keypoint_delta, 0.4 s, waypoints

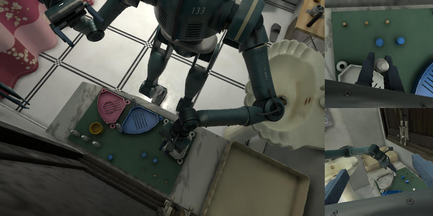R -221 490 433, 71 7 -70, -70 0 -71, 110. L 35 791 112, -36 86 -37, -72 0 70, 17. Base. Camera 899, 3 94 35, 100 -3 0

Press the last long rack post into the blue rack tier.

R500500500 L494504596506500499480500519 B500500500
